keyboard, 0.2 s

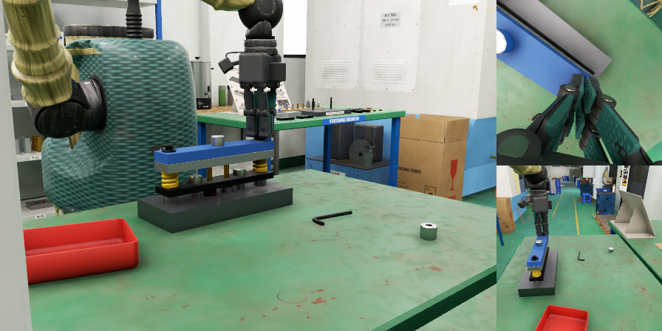R 24 125 1005, 0 100 -2, 51 1 86, 4. Base. Camera 1125, 0 19 98, 100 0 0

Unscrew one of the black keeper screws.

> q24 j1 x4
